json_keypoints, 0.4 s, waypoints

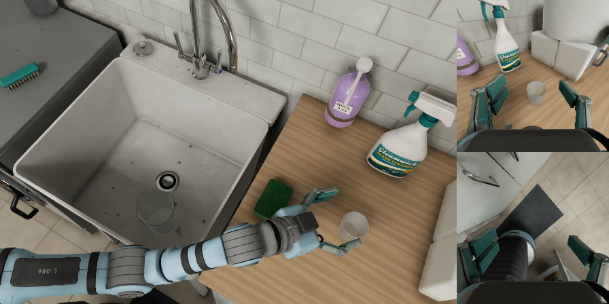R 551 -211 827, 0 0 -100, 0 -100 0, 120. L 749 140 1034, 93 6 -36, 7 -100 0, 95. Camera 470 -2 1709, 13 46 -88, 96 -28 0
{"right": {"points": [551.4, -210.9, 947.1, 551.5, -141.2, 827.0, 551.5, -281.2, 827.3]}, "left": {"points": [637.3, 132.9, 1076.6, 753.0, 82.8, 1033.7, 745.3, 198.0, 1034.0]}}

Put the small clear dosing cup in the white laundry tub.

{"right": {"points": [551.4, -211.2, 946.1, 551.5, -141.4, 826.1, 551.5, -281.4, 826.2]}, "left": {"points": [673.2, 148.1, 993.1, 780.6, 79.0, 955.4, 792.5, 193.8, 955.8]}}
